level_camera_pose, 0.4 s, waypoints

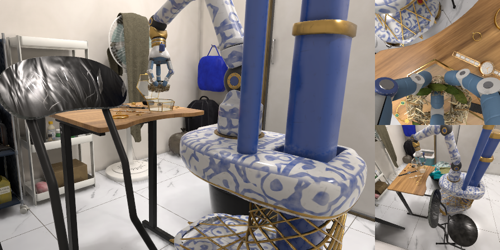R -108 72 1124, 6 95 -30, -95 15 27, 19, tips 0 -17 146, 16 10 146, -15 8 147. Base. Camera 875, 0 21 98, 100 -2 0
R473518531506595470405515527019t500500500i500500500m500500500 B500500500

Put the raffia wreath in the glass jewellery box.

R474520532507595469405515526004t500504498i494498497m508496496
